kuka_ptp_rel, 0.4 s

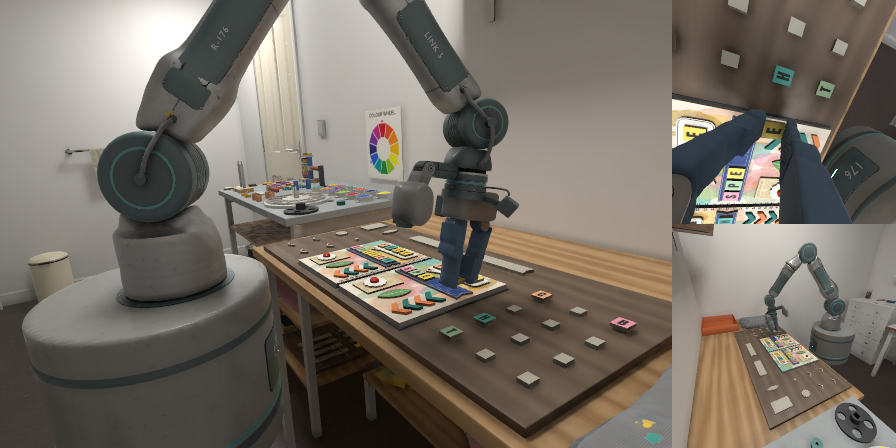R joints 5 31 115 -7 45 -108, 468 -60 73, -19 -6 -98, -93 -30 20, 24. Torso joints 136. Camera 186 -606 319, 17 96 -23, 98 -19 -7

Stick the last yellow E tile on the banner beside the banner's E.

PTP_REL {A1 -8.19, A2 0.59, A3 0.75, A4 1.74, A5 -2.62, A6 6.89}
GRIP(20.1)
